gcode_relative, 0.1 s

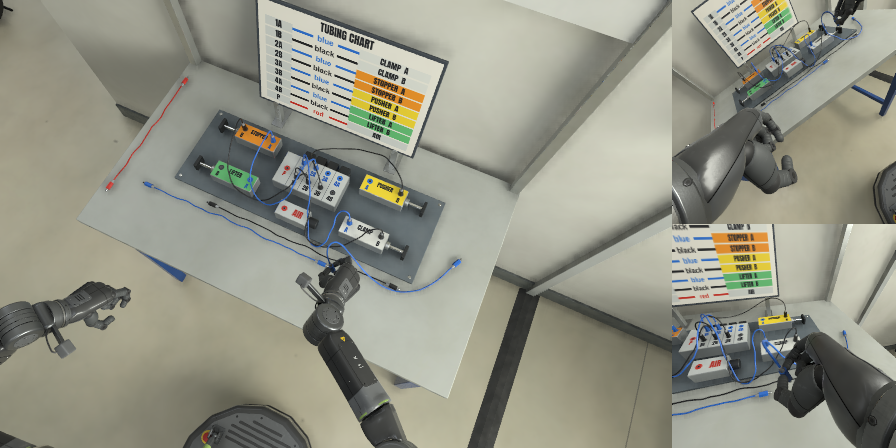R 683 -39 975, 33 50 -80, 87 -50 4, 2, tips 17 35 106, 19 57 108, 6 46 63, -10 44 55, -22 42 50. L 358 361 1025, -3 -18 -98, -99 17 0, 13, tips 18 -27 107, 18 -66 108, 7 -43 74, -10 -40 66, -22 -40 59. Base. Camera 404 -177 2094, 33 15 -93, 42 -91 0

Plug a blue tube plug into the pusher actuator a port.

T1 G91 G1 X-1.7 Y-0.2 Z1.2 A0.0 B-0.1 C0.0 S0.0
T2 G91 G1 X-1.8 Y-0.2 Z0.7 A0.0 B-0.1 C0.0 S12.5
M100 (base) 5.0 0.6 0.0
